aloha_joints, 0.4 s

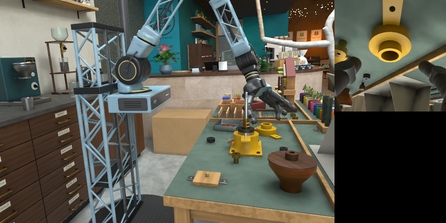R joints 3 31 18 124 -74 39 45, 653 -1 74, 28 -42 -86, 84 54 2, 95, tips 0 -60 176, 30 125 157, 0 58 178, -30 124 157. Torso joints 480. Camera 544 -1109 349, -28 94 -21, 96 27 -6
[0.044, 0.548, 0.310, 2.167, -1.294, 0.673, 0.790, 0.62, 0.000, -0.060, 0.176, 0.030, 0.125, 0.157, 0.000, 0.058, 0.178, -0.030, 0.124, 0.157, 0.480]

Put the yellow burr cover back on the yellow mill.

[0.043, 0.553, 0.305, 2.169, -1.305, 0.665, 0.804, 0.63, 0.000, -0.060, 0.176, 0.030, 0.125, 0.157, 0.000, 0.059, 0.178, -0.030, 0.124, 0.157, 0.480]
